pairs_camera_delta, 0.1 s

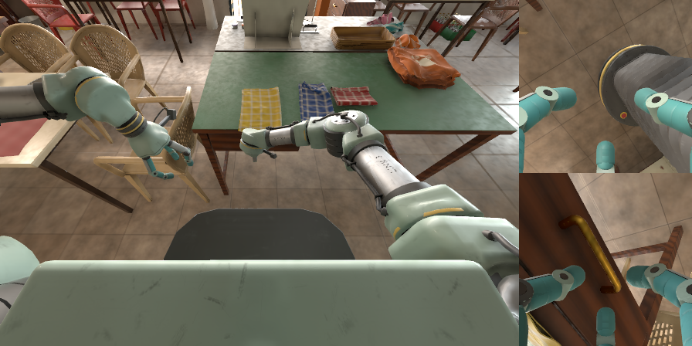R -23 -115 812, 0 -4 100, -84 54 2, 43, tips 0 -29 147, 25 15 146, -25 15 147. L -247 -27 523, 25 51 82, 97 -14 -21, 59, tips 0 38 147, 33 -19 147, -33 -19 147. Base. Head 0 58. Camera 1389, 0 -53 -85

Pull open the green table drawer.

R: position x=+2 y=-1 z=+8 rotation rx=+0.9 ry=+0.1 rz=+2.8 grip=+1 thumb thumb_x=+0 thumb_y=+0 thumb_z=+0 index index_x=+0 index_y=+0 index_z=+0 middle middle_x=+0 middle_y=+0 middle_z=+0 | L: position x=-6 y=-9 z=+3 rotation rx=+0.4 ry=+1.1 rz=+0.5 grip=+1 thumb thumb_x=+0 thumb_y=+0 thumb_z=+0 index index_x=+0 index_y=+0 index_z=+0 middle middle_x=+0 middle_y=+0 middle_z=+0 | base forward=+0 left=+0 turn_left=+0.0 | head pan=-0.2 tilt=-0.1
